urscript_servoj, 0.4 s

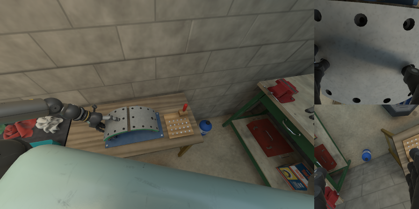R joints 133 -12 93 116 74 40 72, 358 -489 1360, 0 0 -100, 0 100 0, 126, tips 0 -75 145, 23 74 147, 0 74 147, -23 74 147. L joints 69 88 -112 110 -29 13 -143, 374 360 975, 19 -52 -83, 29 -78 55, 109, tips 0 63 146, 23 -80 144, 0 -64 147, -23 -81 144. Torso joints 938. Base. Head 10 56. Camera 125 15 1652, 55 10 -83, 17 -98 0
servoj([2.3293, -0.2018, 1.6280, 2.0178, 1.2999, 0.7058, 1.2483]) # right
rq_move(0) # right
set_thumb([0.000, -0.075, 0.145]) # right
set_index([0.023, 0.074, 0.147]) # right
set_middle([0.000, 0.074, 0.147]) # right
set_ring([-0.023, 0.074, 0.147]) # right
servoj([1.2111, 1.5296, -1.9559, 1.9209, -0.5048, 0.2198, -2.4889]) # left
rq_move(34) # left
set_thumb([0.000, 0.063, 0.146]) # left
set_index([0.023, -0.080, 0.144]) # left
set_middle([0.000, -0.064, 0.147]) # left
set_ring([-0.023, -0.081, 0.144]) # left
set_torso([0.938])
set_base([0.000, 0.000, 0.0000])
set_head([0.1738, 0.9777])

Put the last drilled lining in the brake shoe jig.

servoj([2.3291, -0.2012, 1.6263, 2.0201, 1.2994, 0.7050, 1.2447]) # right
servoj([1.1836, 1.4822, -1.9650, 1.8773, -0.4561, 0.2286, -2.4740]) # left
rq_move(65) # left
set_thumb([0.000, 0.026, 0.145]) # left
set_index([0.023, -0.079, 0.144]) # left
set_middle([0.000, -0.004, 0.140]) # left
set_ring([-0.023, -0.079, 0.144]) # left
set_head([0.1715, 0.9779])
